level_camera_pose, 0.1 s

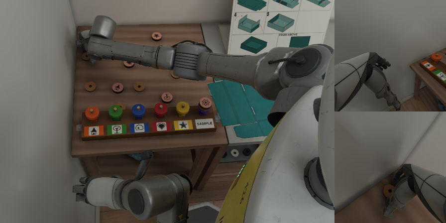R -254 941 806, -13 98 -15, -49 7 87, 31, tips 14 18 123, 16 83 124, 7 47 80, -11 44 72. L -105 791 242, -3 94 35, 100 2 4, 104, tips 9 10 133, 25 -112 135, 6 -113 135, -11 -113 131. Base. Camera 1718, 6 86 51, 100 -7 0
R436735451487598485451507587031t500500500i500500500m500500500r500500500 L474698310497594535600502504104t500500500i500500500m500500500r500500500 B500500500

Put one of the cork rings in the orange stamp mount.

R437736451487598484451508587025t501505499i501495500 L474698311
